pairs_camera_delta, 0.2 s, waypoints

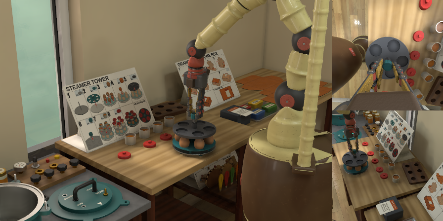R 122 10 2101, -1 93 36, -81 -22 54, 30. Base. Camera 928, 0 -93 -36

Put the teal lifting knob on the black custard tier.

position x=+0 y=+0 z=+1 rotation rx=-0.1 ry=+0.1 rz=-0.1 grip=-6 | base forward=+0 left=+0 turn_left=+0.0
